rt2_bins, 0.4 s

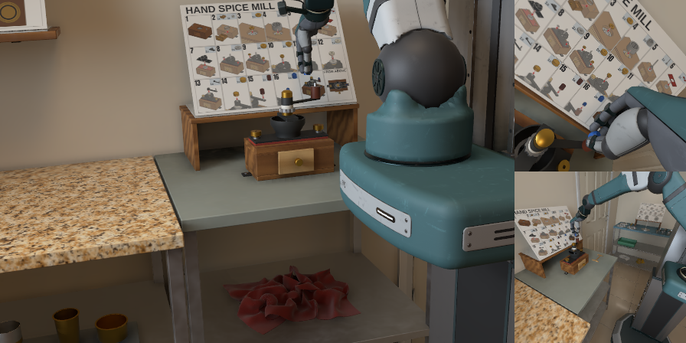R -22 -696 1082, 1 1 -100, -15 -99 -1, 7, tips 15 36 124, 22 57 125, 4 58 126. Base. Camera 468 748 1273, -23 -93 -28, -97 25 -5

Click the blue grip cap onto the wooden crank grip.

0 111 119 122 128 128 124 255 127 128 129 128 128 128 128 127 128 128 128 128
